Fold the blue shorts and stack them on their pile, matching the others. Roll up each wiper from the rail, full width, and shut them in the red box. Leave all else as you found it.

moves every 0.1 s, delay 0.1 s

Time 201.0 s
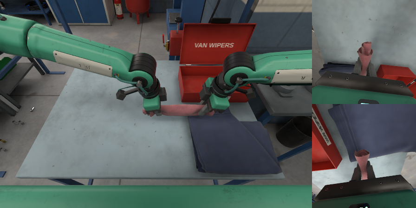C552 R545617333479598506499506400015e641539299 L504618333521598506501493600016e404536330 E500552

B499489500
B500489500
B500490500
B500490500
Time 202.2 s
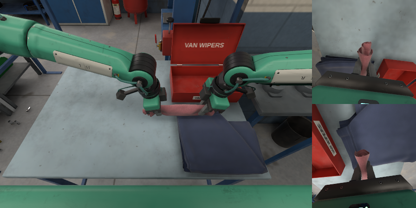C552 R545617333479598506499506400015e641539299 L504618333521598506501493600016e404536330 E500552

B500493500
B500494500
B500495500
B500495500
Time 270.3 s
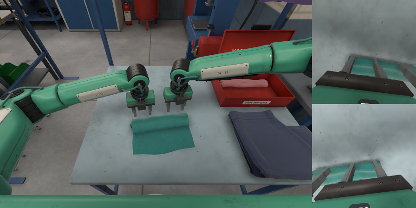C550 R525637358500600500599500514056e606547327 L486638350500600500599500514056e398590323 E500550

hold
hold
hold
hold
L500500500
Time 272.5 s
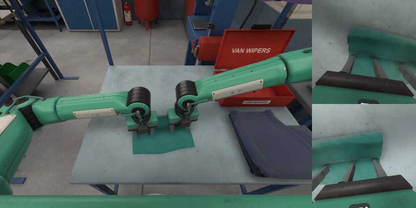C550 R527643333500600500599500516056e611549325 L489644326499600500599501516056e397597320 E500550

R498499512e496499502 L498499512
R498499512 L497499512
R498499512 L497499512
R497499512 L498499512
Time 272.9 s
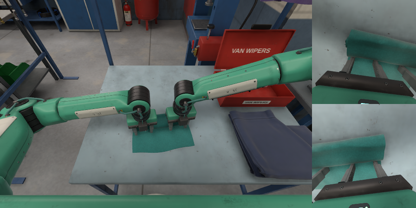C550 R527644338501600500599500516056e609549326 L488645332500600500599500516056e397597320 E500550

R497499512 L498499512
R497499512 L498499512
R498499512 L497499512
R498499511 L498499512
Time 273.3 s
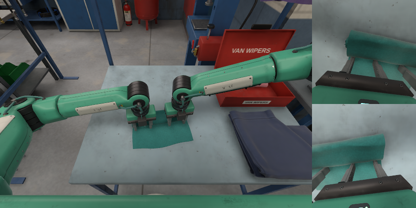C550 R526644344501600500599500516056e608550327 L487645337500600500599500516056e396596320 E500550

R498499512 L498499512
R498498510 L498498510
R499492503 L499492503
R500485496 L500485496
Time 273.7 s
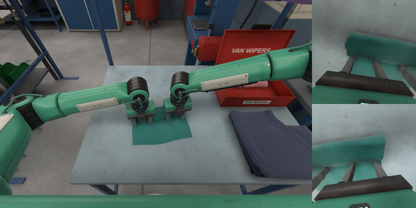C550 R525643349501600500599499516056e607549327 L486645342500600500599501516056e396594321 E500550

R501480494 L501480494
R500478498e501487498 L500478498
R499482506 L499481506
R497486513 L498486513
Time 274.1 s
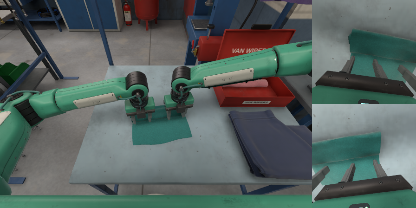C550 R525635348500600500599500516056e608545326 L486637341500600500599500516056e396591323 E500550

R497493516 L497493517
R497497518 L497497518
R497500519 L496500518
R496501520 L496500520
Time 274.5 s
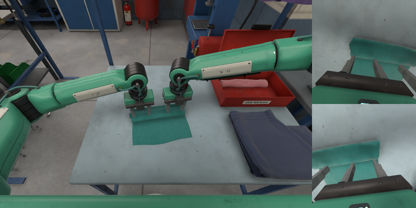C550 R524633355501600500599500516056e605545327 L485634349500600500599501516056e397588323 E500550

R495501521 L496501522
R495502522 L496501522
R497501514 L497501514
hold
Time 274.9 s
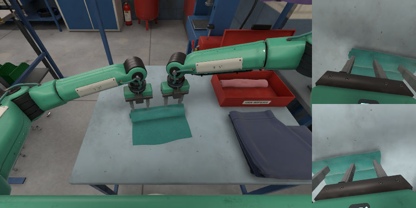C550 R522634364501600499599499516056e602547329 L484635358499600499599501517056e398587324 E500550

hold
hold
hold
R500499500
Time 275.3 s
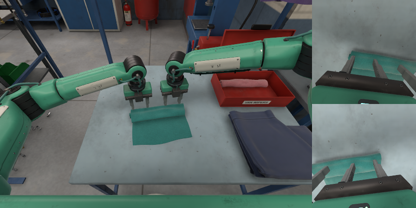C550 R522634365501600500599499516056e602547329 L483635358500600500599501516056e398587324 E500550

R501499499500502501479 L499499498500498500479
R503498497500506501500 L498498497500494499500
R505497495499511502500 L496497495500489498500
R507496494499515502500e508496496 L495496493500484497500
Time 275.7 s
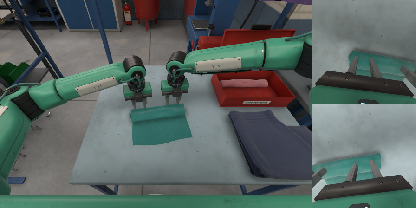C550 R523634364500600500599501511035e604547328 L483635357500600500598500522035e396588323 E500550

R508497493498518502500 L494496491500482497500
R507496493498519503500 L494497490499481497500
R506497492499519503500 L495498491499480497500
R506497492499519503500 L496498491499480497500
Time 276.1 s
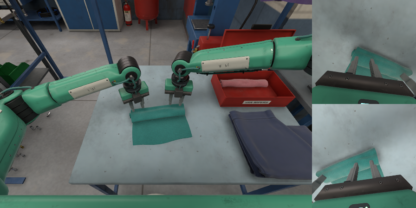C550 R526632362495600498599505484035e609546326 L480634354505600500588496547035e392590320 E500550

R505498492498518503500 L497498490499481497500
R504498492498519503500 L498499490499481496500
R503499491498519502500 L499499490500481496500
R502499490498518502500 L499499490500481497500
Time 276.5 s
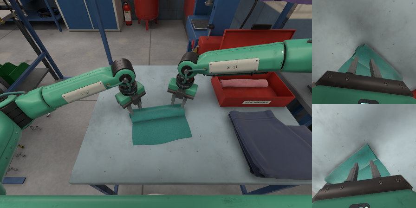C550 R528632359490599498590508458035e613546323 L479633351510600501571493570035e388593317 E500550

R500499490498519502500 L500499490499481497500
R499499489498519502500 L502499489498481497500
R499499488498519502500e505499497 L503500487498481497500
R498500486497519502500e504498497 L505500486498481497500e500512494
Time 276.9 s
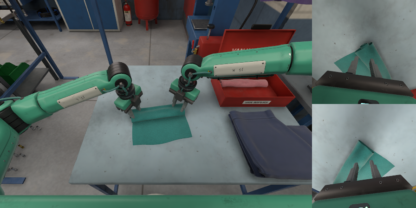C550 R528632355487599498575509434035e616546322 L480633346513599502548491587035e386595314 E500550

R497500485497519502500e503499498 L506500485498481497500
R497501484497519502500 L507502484498481497500
R497502485498519502500 L507502486498481497500
R497503485497519502500 L508502487498481497500
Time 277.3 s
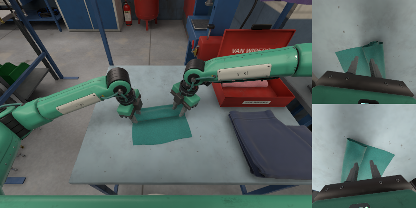C550 R526632349483599498553508416035e618546320 L482634340517599504521492597035e387600312 E500550

R497503487497519502500 L507502489498481497500
R497503490497519502500 L506504490498481497500
R498507493498517502500 L504507493499483497500
R498512496498513502500 L502512496499487498500
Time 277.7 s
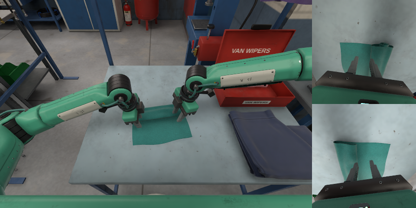C550 R525634344480598499527505404035e620547320 L485636336519598506493495600035e387605310 E500550

R499516498499508501500e497507503 L500517498499492499500
R500520499 L500521499
R500517499500501500500 L499517499
R500508499 L499508499
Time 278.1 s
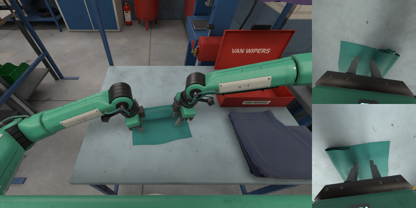C550 R525642344478598500518504402035e619551321 L485644336520598507483496598035e387609307 E500550

hold
R500499499
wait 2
L501500499
R500500499
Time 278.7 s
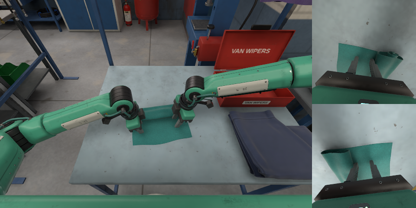C550 R525643344478598500517504402035e619552321 L485645336520598507483496598035e387609307 E500550

L500501499
R500501499 L500501500
R499501499 L500502500
hold
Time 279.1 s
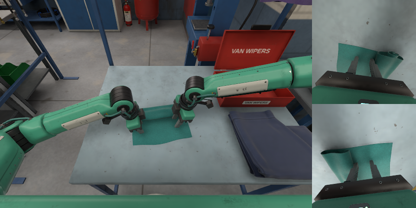C550 R525644344478598500517504402035e618552321 L485645336520598507483496598035e387609307 E500550

hold
hold
R500500499
hold
R500500499
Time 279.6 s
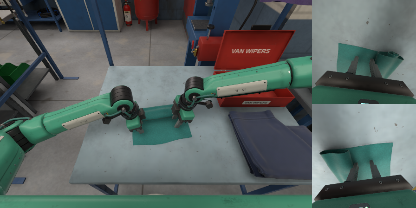C550 R525644344478598500517504402035e618552321 L485645336520598507483497599035e387609307 E500550

hold
R500500499
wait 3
L500499499500500500500
hold
hold
R500500499
hold
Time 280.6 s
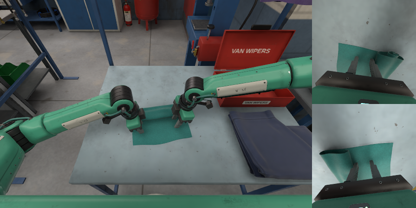C550 R525644344478598500517504402035e618552321 L485645336520598507483497599035e387609307 E500550

R500500499500500500540 L500500500500500500540
R500500499500500500540 L500501499501500500540
R500500500501500500540 L500501499501500500540
R500501499501500500539 L500502498501499500534
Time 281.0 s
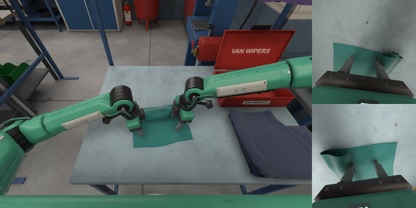C550 R525644344478598500517504402076e618552321 L485645336520598507483496598075e387609307 E500550

L500502499
hold
hold
hold
